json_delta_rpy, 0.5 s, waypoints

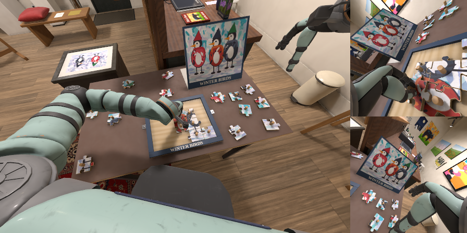R 503 -247 315, 0 0 -100, 100 0 0, 81, tips 13 -10 103, 18 89 104, 3 90 105. L 428 51 40, 2 2 -100, -98 18 -1, 3, tips 13 -32 104, 20 -46 105, 5 -49 105. Camera 144 -8 528, 48 13 -87, 18 -98 -4

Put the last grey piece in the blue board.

{"right": {"position": {"x": -0.2, "y": 0.3, "z": 0.2}}, "left": {"position": {"x": 0.1, "y": -1.1, "z": -7.7}, "rotation": {"roll": 0.1, "pitch": 0.0, "yaw": -0.5}, "grip": 0.00, "thumb": {"thumb_x": 0.8, "thumb_y": -8.7, "thumb_z": -2.8}, "index": {"index_x": -1.2, "index_y": 4.4, "index_z": -1.7}, "middle": {"middle_x": -0.1, "middle_y": 5.0, "middle_z": -2.0}}}
